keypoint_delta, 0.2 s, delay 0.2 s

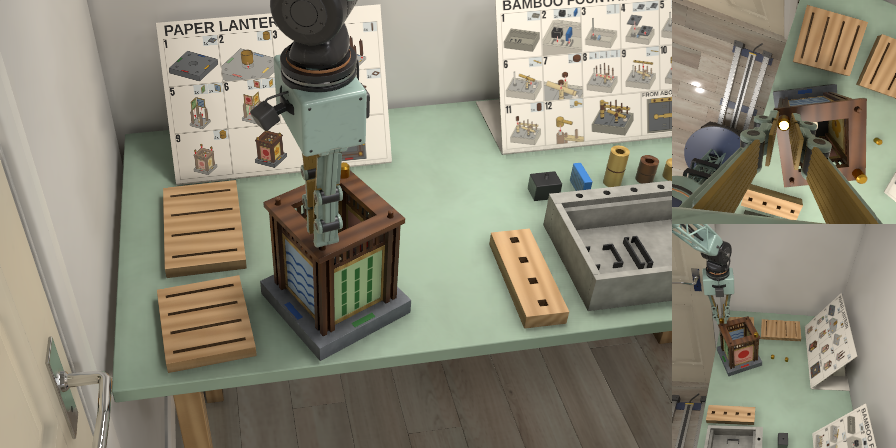R -25 773 881, 0 100 0, -34 0 94, 18. Base. Camera 1019, -1 66 75, 100 1 0

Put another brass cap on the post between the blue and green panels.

R501505500493499516505499484 B500500500
